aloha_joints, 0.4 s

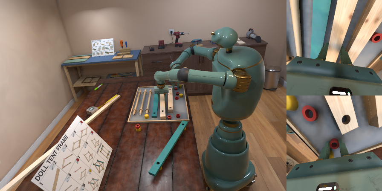R joints 97 61 -105 118 -125 92 -44, 414 -278 23, 0 0 -100, 97 -26 0, 28. L joints 106 -9 -121 57 -87 82 -52, 532 -49 41, 0 0 -100, -100 -4 0, 37. Torso joints 338. Base. Camera 449 1281 825, 15 -87 -48, -99 -11 -12
[1.850, -0.149, -2.110, 1.002, -1.517, 1.426, -0.916, 0.33, 1.690, 1.061, -1.830, 2.059, -2.173, 1.598, -0.772, 0.26, 0.338, 0.000, 0.000, 0.000]

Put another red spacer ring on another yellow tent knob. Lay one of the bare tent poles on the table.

[1.865, -0.147, -2.105, 1.005, -1.512, 1.440, -0.923, 0.24, 1.708, 1.065, -1.825, 2.067, -2.165, 1.617, -0.780, 0.00, 0.338, 0.000, 0.000, 0.000]
